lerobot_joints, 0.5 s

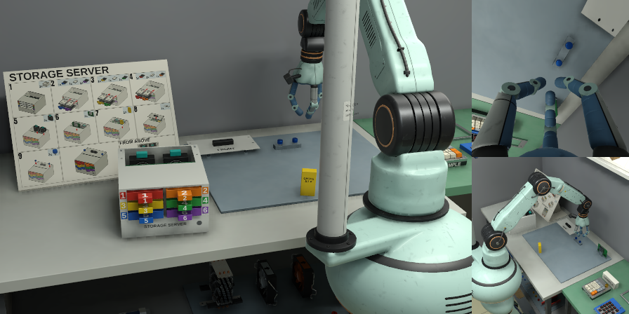R joints 13 39 87 2 50 -2, 551 -129 120, 1 1 -100, 98 -21 0, 18, tips 0 -17 147, 15 9 147, -15 9 147. Torso joints 317. Base. Camera -859 803 763, 81 -41 -43, -44 -90 2
{"j1.pos": 13.4, "j2.pos": 38.8, "j3.pos": 86.7, "j4.pos": 2.3, "j5.pos": 50.1, "j6.pos": -2.4, "grip.pos": 13, "thumb_x.pos": 0.0, "thumb_y.pos": -17.0, "thumb_z.pos": 146.7, "index_x.pos": 14.7, "index_y.pos": 8.6, "index_z.pos": 146.7, "middle_x.pos": -15.1, "middle_y.pos": 8.6, "middle_z.pos": 146.8, "t1.pos": 317.3, "forward.pos": 0.0, "left.pos": 0.0, "turn_left.pos": 0.0}

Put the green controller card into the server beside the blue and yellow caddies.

{"j1.pos": 23.9, "j2.pos": 50.9, "j3.pos": 65.0, "j4.pos": 2.6, "j5.pos": 60.0, "j6.pos": -14.1, "grip.pos": 13, "thumb_x.pos": 0.0, "thumb_y.pos": -16.7, "thumb_z.pos": 146.0, "index_x.pos": 14.7, "index_y.pos": 8.6, "index_z.pos": 146.9, "middle_x.pos": -14.9, "middle_y.pos": 8.7, "middle_z.pos": 146.8, "t1.pos": 317.3, "forward.pos": 0.0, "left.pos": 0.0, "turn_left.pos": 0.0}
